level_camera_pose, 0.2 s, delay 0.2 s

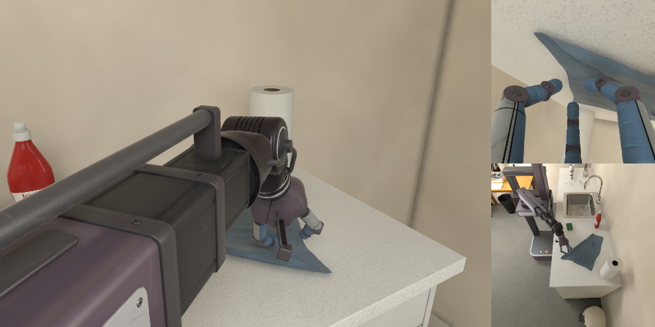R 77 354 586, 27 80 53, -88 -3 48, 34, tips 0 -25 146, 22 12 147, -21 12 147. Camera 1330, 0 37 93, 100 -1 0
R519589397527580553412497548034t500500500i500500500m500500500

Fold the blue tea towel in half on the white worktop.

R532590388525583550421488560034t500501500
